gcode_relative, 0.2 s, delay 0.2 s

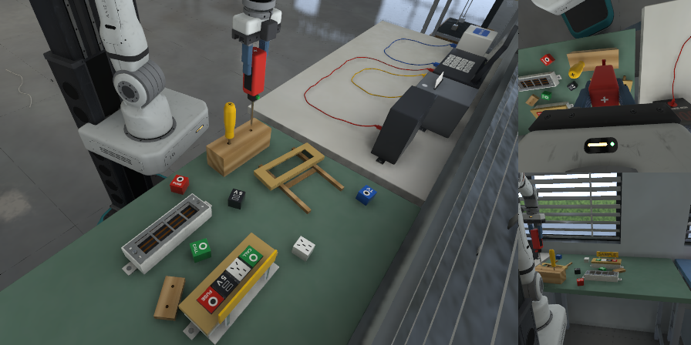R 401 46 270, -1 0 -100, 30 96 0, 42. Camera 690 -591 631, -25 64 -72, 90 43 7

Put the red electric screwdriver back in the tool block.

G91 G1 X-0.2 Y-0.4 Z-0.1 A0.0 B0.0 C0.0 S31.8
